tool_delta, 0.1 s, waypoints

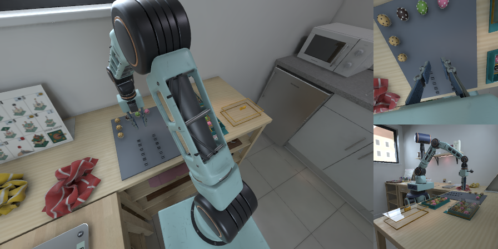R -241 534 473, 1 100 1, 89 -2 45, 34. Base. Camera 626, 0 75 66, 100 0 0

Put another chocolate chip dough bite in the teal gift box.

R518441501500501501500 B500500500
